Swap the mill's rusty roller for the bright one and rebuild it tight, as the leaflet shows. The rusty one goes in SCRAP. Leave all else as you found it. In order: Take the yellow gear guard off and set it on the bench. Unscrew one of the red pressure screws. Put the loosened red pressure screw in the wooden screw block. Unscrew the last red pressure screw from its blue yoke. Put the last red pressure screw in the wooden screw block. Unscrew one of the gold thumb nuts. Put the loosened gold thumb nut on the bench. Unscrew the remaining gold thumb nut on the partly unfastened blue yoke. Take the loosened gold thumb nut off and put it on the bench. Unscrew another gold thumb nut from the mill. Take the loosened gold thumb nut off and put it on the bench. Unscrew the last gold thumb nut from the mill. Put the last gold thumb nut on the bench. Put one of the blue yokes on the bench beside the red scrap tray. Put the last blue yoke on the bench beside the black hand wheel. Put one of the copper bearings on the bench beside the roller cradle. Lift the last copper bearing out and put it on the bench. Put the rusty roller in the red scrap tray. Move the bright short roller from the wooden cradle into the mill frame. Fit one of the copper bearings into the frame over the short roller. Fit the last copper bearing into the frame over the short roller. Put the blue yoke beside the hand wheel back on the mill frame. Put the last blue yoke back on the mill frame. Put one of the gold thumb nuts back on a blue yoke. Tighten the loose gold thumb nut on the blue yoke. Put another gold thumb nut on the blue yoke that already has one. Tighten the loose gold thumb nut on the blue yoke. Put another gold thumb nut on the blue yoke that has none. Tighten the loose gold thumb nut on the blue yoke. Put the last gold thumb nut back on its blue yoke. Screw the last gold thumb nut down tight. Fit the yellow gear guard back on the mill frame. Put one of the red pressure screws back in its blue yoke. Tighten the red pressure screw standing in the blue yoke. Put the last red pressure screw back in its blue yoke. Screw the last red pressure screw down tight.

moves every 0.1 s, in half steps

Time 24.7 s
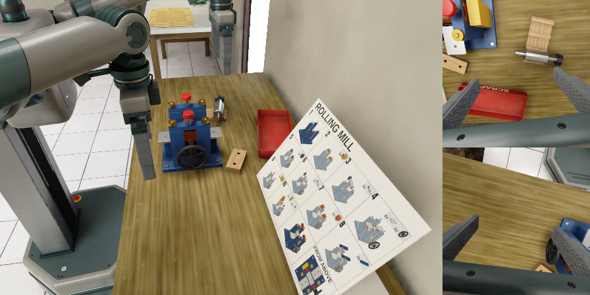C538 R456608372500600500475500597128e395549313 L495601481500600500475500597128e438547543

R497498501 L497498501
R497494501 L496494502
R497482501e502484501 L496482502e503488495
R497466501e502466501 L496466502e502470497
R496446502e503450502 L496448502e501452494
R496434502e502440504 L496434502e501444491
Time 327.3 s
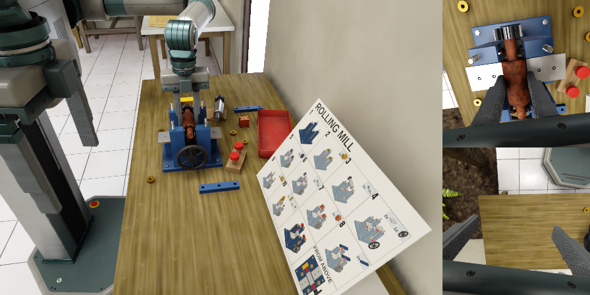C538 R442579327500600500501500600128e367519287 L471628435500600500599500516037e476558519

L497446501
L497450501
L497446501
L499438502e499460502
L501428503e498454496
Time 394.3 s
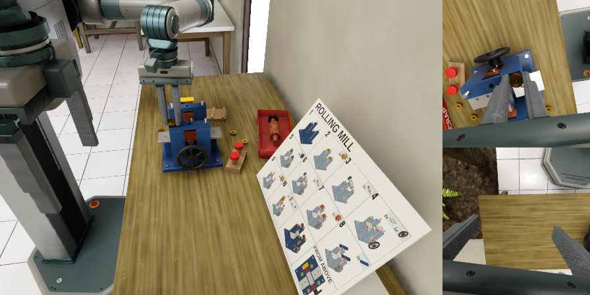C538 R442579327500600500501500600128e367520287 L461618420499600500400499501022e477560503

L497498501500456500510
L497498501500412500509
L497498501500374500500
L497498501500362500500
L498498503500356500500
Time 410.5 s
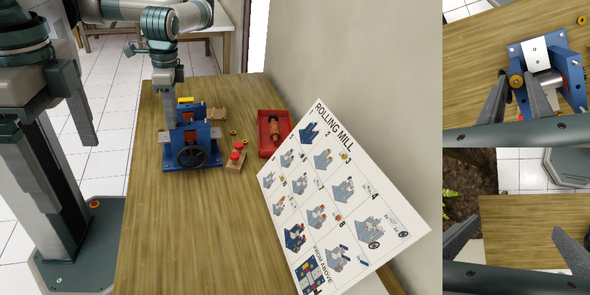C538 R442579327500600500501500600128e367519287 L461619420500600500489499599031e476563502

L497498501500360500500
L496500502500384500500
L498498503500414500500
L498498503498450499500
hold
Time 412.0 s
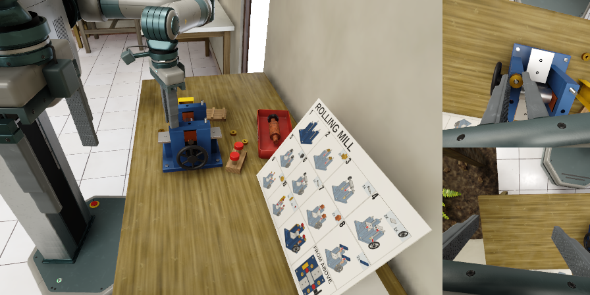C538 R442579327500600500501500600128e367519287 L461619420500600500460500592022e477560503

L499498502500646500500
L499498502500648500500e500494496
L499498502500648500500
L499498502500648500500
L499498502498648499500
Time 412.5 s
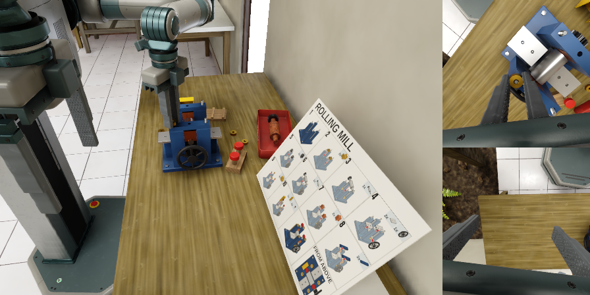C538 R442579327500600500501500600128e367519287 L461619420500600501550500587022e477559503

L499498502498648499500
L499498502498648499500
L497498501500648500500
L497498501500648500500e500498500
L497498501500648500500
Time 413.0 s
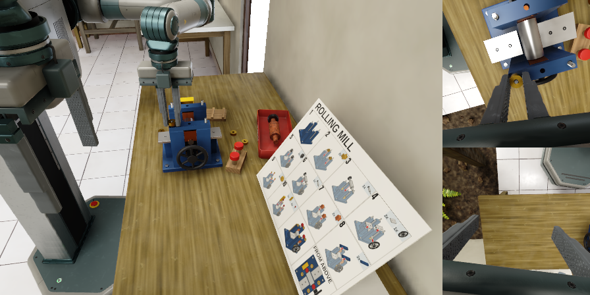C538 R442579327500600500501500600128e367519287 L461619420500600500599500490022e477560503

L497498501500648500500
L497498501500648500500
L497498501500648500500
L497498501500648500500
L497498501500648500500
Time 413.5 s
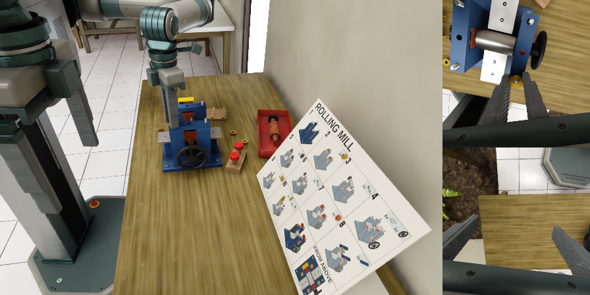C538 R442579327500600500501500600128e367519287 L461619420500600500541500409022e477559503

L497498501500648500500
L497498501500648500500
L497498501500648500500
L497498501500648500500
L497498501500648500500
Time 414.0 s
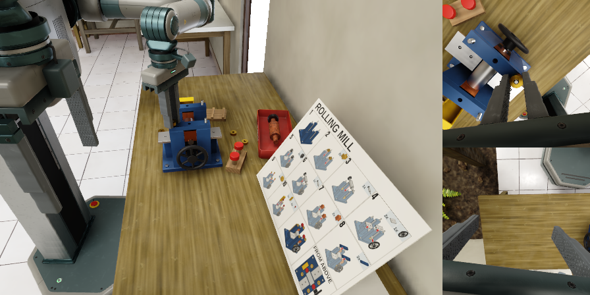C538 R442579327500600500501500600128e367519287 L461619420500600500451500413022e477560503

L497498501500648500500
L497498501500640500500
L497498501500602500500
L497498501500558500500
hold
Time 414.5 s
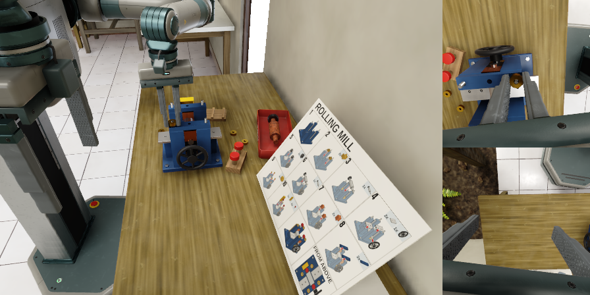C538 R442579327500600500501500600128e367519287 L461619420500600500402500481022e477560503

hold
hold
hold
L497498501500454500510e501494503
L497498501500408500509
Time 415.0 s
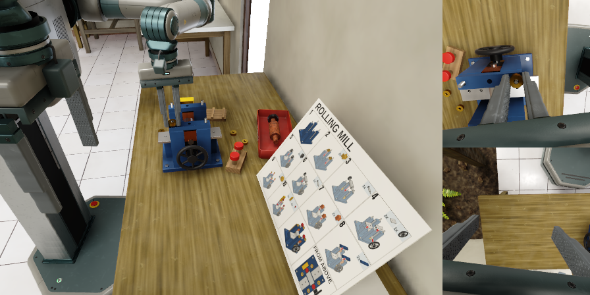C538 R442579327500600500501500600128e367519287 L461619420500600500404500472022e477560503

L497498501500370500500
L497498501500356500500
L497498501500354500500
L498498503500354500500
L498498503500354500500
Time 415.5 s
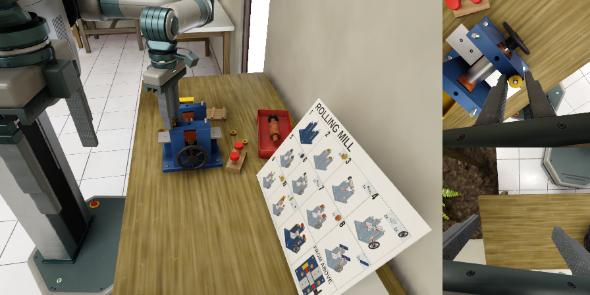C538 R442579327500600500501500600128e367519287 L461619420500600500472500404031e477560503

L498498503500354500500e501498503
L498498503500354500500
L499498502500354500500
L499498502500354500500
L499498502500354500500
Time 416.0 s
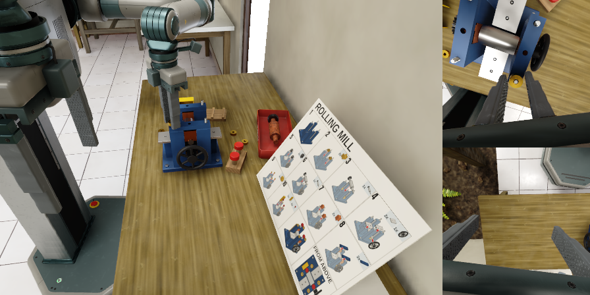C538 R442579327500600500501500600128e367519287 L461619420500600500560500420031e477559503

L498500503500354500500
L498498503501354498500
L496498502501354498500e500494496
L497498501500354500500
L497498501500354500500
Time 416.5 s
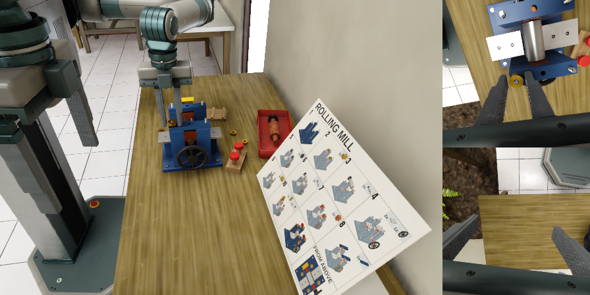C538 R442579327500600500501500600128e367519287 L461619420500600500598500520031e477559503

L499498502500354500500
L498498503500356500500
L498498503500356500500
L496498502500354500500
L497498501500354500500
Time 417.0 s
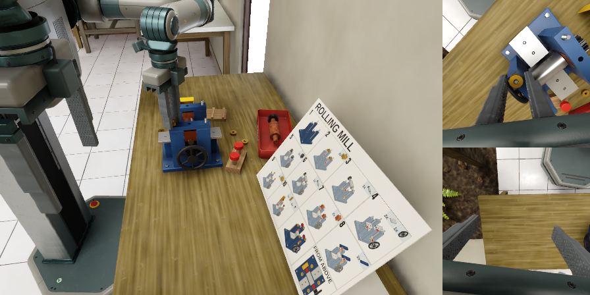C538 R442579327500600500501500600128e367519287 L461619420500600501533499594031e477559503

L497498501500354500500
L499500502500354500500
L498498503498354499500e500496500
L498498503498360499500
L496498502498384499500
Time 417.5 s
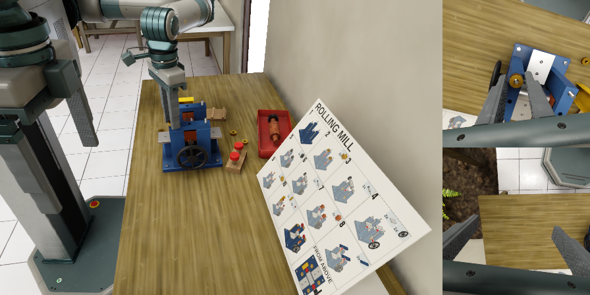C538 R442579327500600500501500600128e367519287 L461619420500600500445500583031e477559503

L497498501500414500500
L497498501500450500500
hold
hold
L498498503500500500481
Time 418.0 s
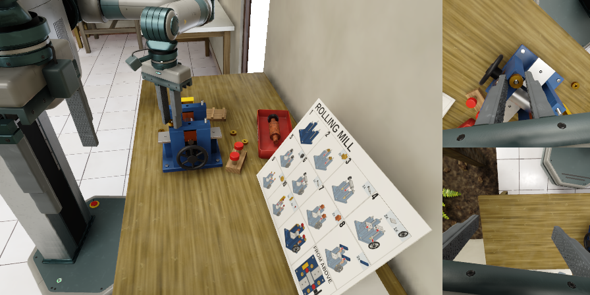C538 R442579327500600500501500600128e367519287 L461619420500600500417500556031e477559503

hold
hold
L498498503500500500500
L499498502500506500500
L499500502500544500500
L499500502500588500500
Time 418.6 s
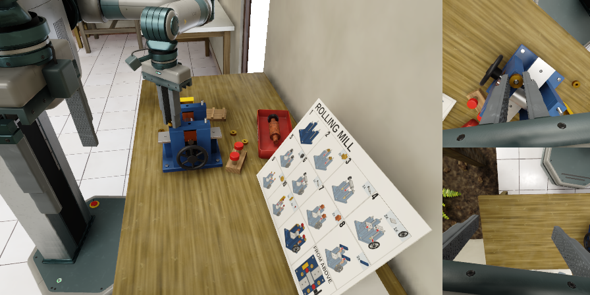C538 R442579327500600500501500600128e367519287 L461619420500600500419500558023e477559503

L499500502500624500500
L499500502500638500500
L499500502500642500500
L499500502500644500500
L499500502500644500500e500496500
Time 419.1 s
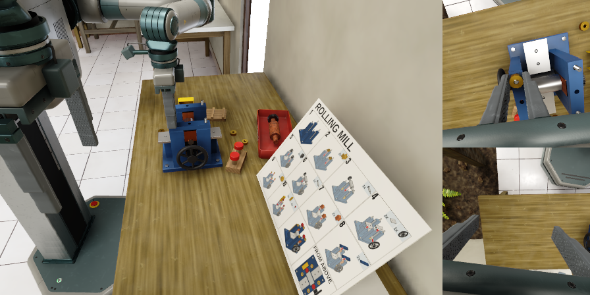C538 R442579327500600500501500600128e367519287 L461619420500600500491500600023e477560503

L499500502500644500500
L499500502500644500500
L499500502500644500500
L499500502500644500500
L499500502500644500500
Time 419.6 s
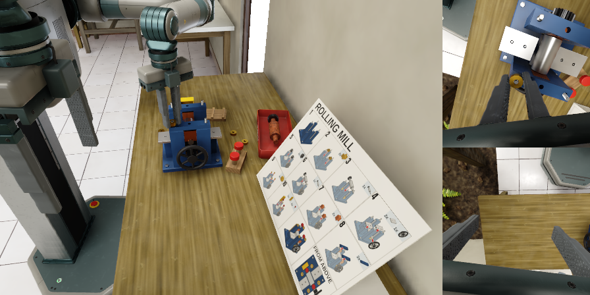C538 R442579327500600500501500600128e367519287 L461619420500600500580500560023e477559503

L499500502500644500500
L497500501500644500500
L497500501500644500500
L497500501500644500500
L497500501500644500500
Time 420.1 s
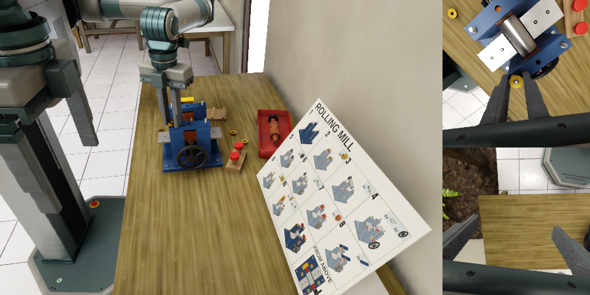C538 R442579327500600500501500600128e367519287 L461619420500600500593500464023e477560503

L497500501500644500500
L497500501500644500500
L497500501500644500500e500494500
L497500501500644500500
L497500501500644500500
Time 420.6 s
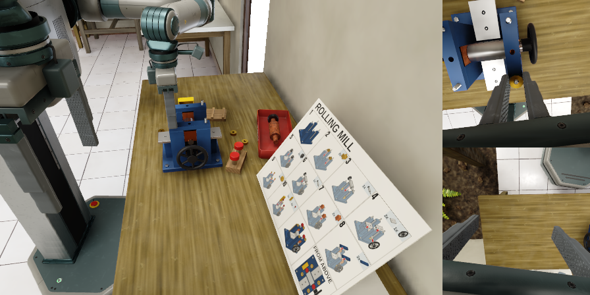C538 R442579327500600500501500600128e367519287 L461619420500600500508500400023e477559503

L497500501500644500500
L496500502500640500500
L496500502500620500500
L496500502500596500500
L496500502500578500500
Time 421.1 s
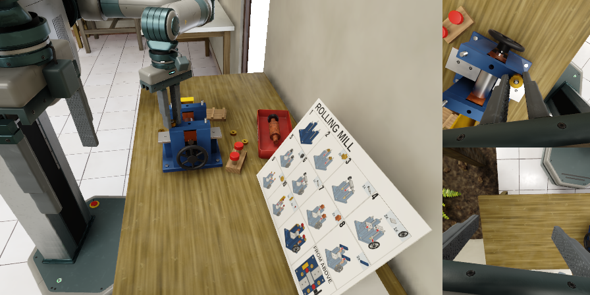C538 R442579327500600500501500600128e367519287 L461619420500600500426500432023e477559503

L496500502500568500500
L496500502500566500500
L496498502500562500500
L496498502500546500500
hold
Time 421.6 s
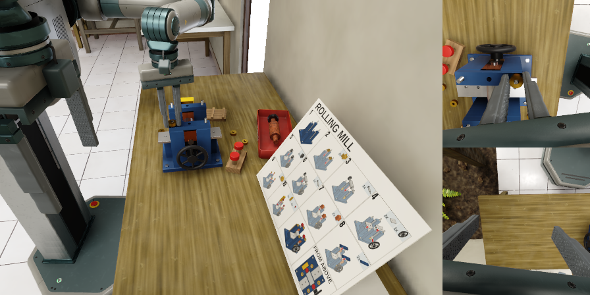C538 R442579327500600500501500600128e367519287 L461619420500600500404500471023e477559503

hold
hold
hold
L498498503500458500510
L498498503500416500508
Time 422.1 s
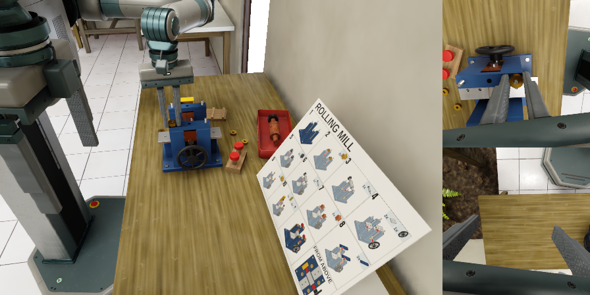C538 R442579327500600500501500600128e367519287 L461619420500600500403500475023e477559503

L499498502500382500500
L499498502500370500500
L499498502500368500500
L497498501501366498500
L497498501501366498500
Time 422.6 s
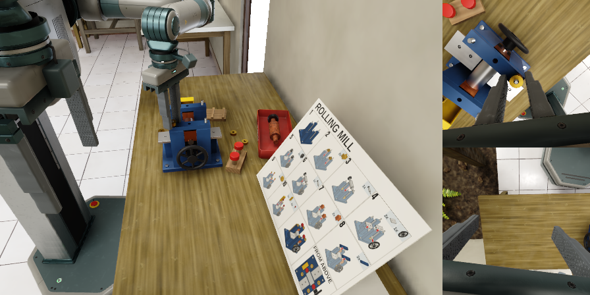C538 R442579327500600500501500600128e367519287 L461619420499600500452499412031e477560503

L497498501500366500500
L498498503500368500500
L498500503500368500500
L498500503500368500500e500500500
L499498502500366500500
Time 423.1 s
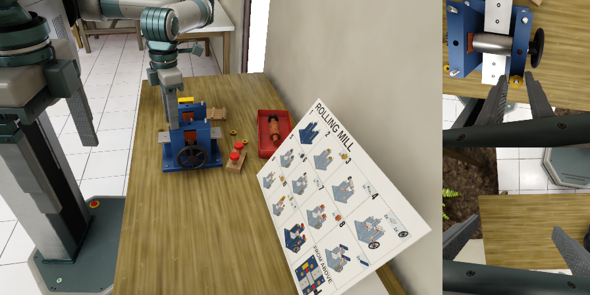C538 R442579327500600500501500600128e367519287 L461619420500600500542500409031e476561503

L499498502500366500500
L499498502500366500500
L496498502500368500500
L496498502500368500500
L496498502500368500500
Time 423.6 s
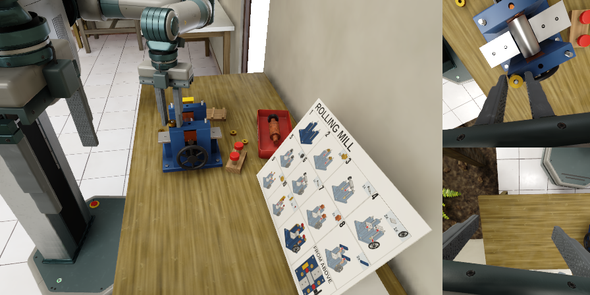C538 R442579327500600500501500600128e367519287 L461619420500600500598500481031e476561503

L497498501500370500500
L499498502500392500500e500496496
L499498502500420500500
L498498503500452500500
hold
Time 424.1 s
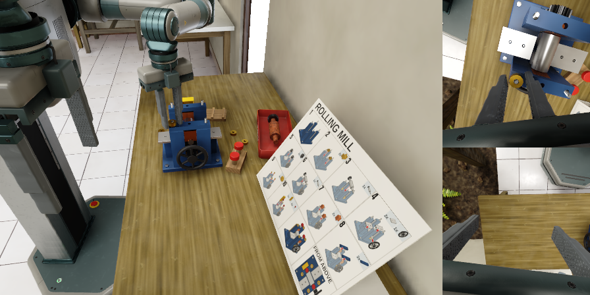C538 R442579327500600500501500600128e367519287 L461619420500600500582500557031e477561503

hold
L499498502500498500481
hold
hold
hold
L499500502500502500500
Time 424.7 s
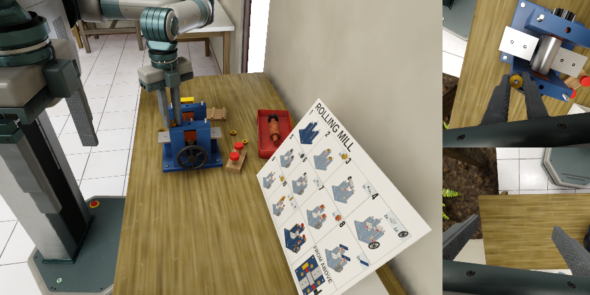C538 R442579327500600500501500600128e367519287 L461619420500600500580500560022e477561503

hold
L499500502500508500500
L499500502500526500500
L499500502500546500500
L499500502500562500500
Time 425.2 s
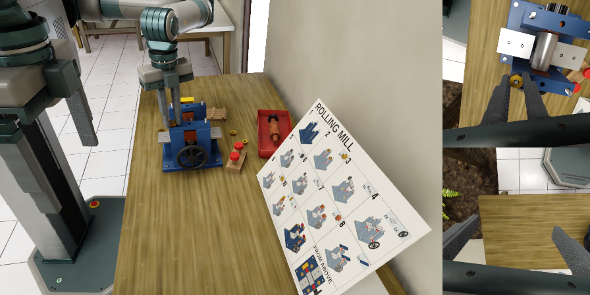C538 R442579327500600500501500600128e367519287 L461619420500600500588500547022e477561503

L497500501500568500500
L497500501500570500500
L497500501500570500500
L497500501500570500500
L497500501500570500500
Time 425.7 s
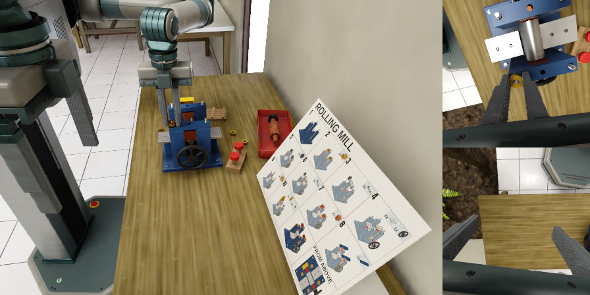C538 R442579327500600500501500600128e367519287 L461619420500600500600500500022e477561503

L497500501500570500500
L497500501500572500500
L497500501500574500500
L499498502500496500500
hold
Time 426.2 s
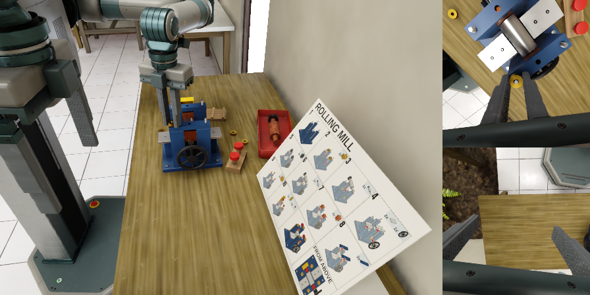C538 R442579327500600500501500600128e367519287 L461619420500600500595500468022e477561503

hold
hold
hold
L499498502500516500500
L499498502498534499500
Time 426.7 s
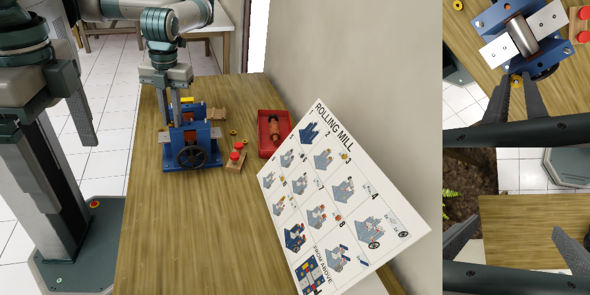C538 R442579327500600500501500600128e367519287 L461619420500600500597500475022e477561503

L499498502498538499500
hold
hold
hold
hold
L499498502500506500511
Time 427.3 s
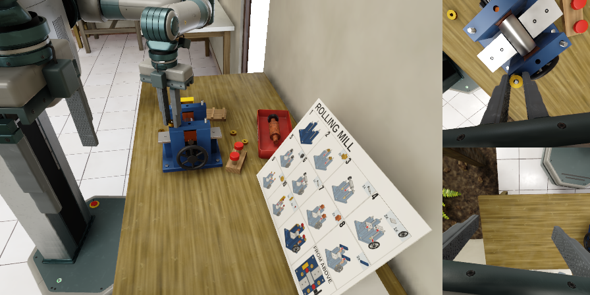C538 R442579327500600500501500600128e367519287 L461619420500600500592500462022e477561503

hold
hold
hold
hold
hold
L496496502
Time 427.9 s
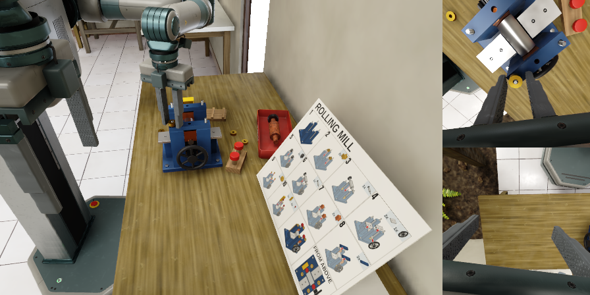C538 R442579327500600500501500600128e367519287 L462619420500600500592500460033e477561503

L496478502
L500456504500496500500
L519430515500476500500
L543420529500450500500e499422530
L576444548500414500500e498422556
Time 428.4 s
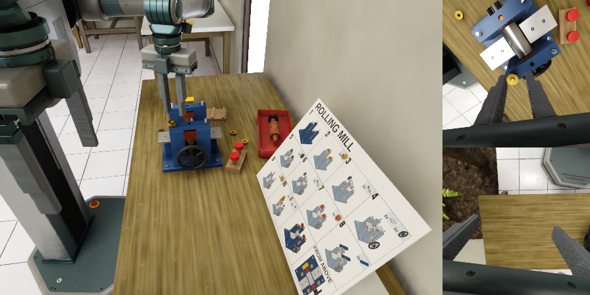C538 R442579327500600500501500600128e367519287 L464610421500600500595500470033e477555505

L600480562500388500500
L614524570500372500500
L618550572500370500500
L614570570501372498500
L609580567501376498500
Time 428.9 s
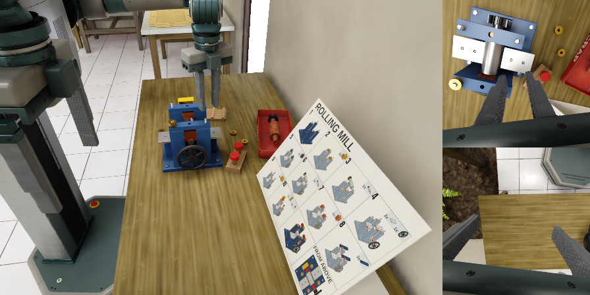C538 R442579327500600500501500600128e367519287 L489615436499600500581500559033e476552519

L604588564501382498500e495552541
L600594562501386498500e494550534
L595602559501392498500
L590606556501398498500
L578610549499412497500
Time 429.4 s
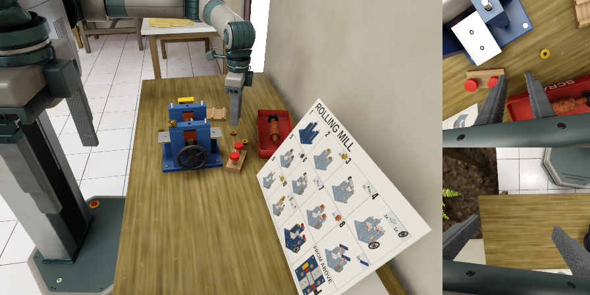C538 R442579327500600500501500600128e367519287 L509635448499600501516500599033e475563525

L564610541499426497500
L542596527499450497500
L523574516499472497500
L508544507
hold
